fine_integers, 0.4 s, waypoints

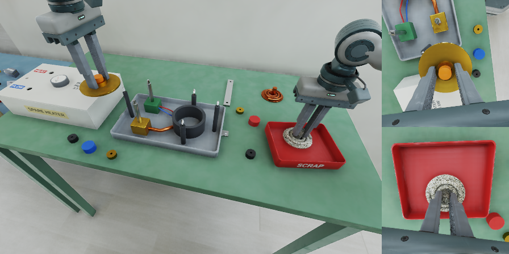R 454 -385 865, 0 0 -100, 36 93 0, 15. L 602 173 999, 0 0 -100, -89 45 0, 37. Camera 134 -13 1280, 68 -9 -73, -14 -99 0
45386,-38523,86533,5676,30894,-48,1479,60155,17281,99916,16407,-26768,-26,3667

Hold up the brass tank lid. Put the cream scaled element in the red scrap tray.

45269,-38481,85148,5676,30885,-35,44,60150,17331,99993,16410,-26767,-18,2665
